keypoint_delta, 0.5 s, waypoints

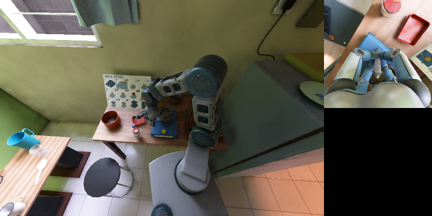R -55 650 392, 0 100 0, 15 0 99, 10, tips 0 -15 157, 14 0 157, 0 13 156, -15 0 158. Base. Head -11 52. Camera 773, 0 79 61, 100 0 0

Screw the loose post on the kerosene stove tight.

R500500500497501512505501489t500522487i466500477m500470479r534500476 B500500500 E501500
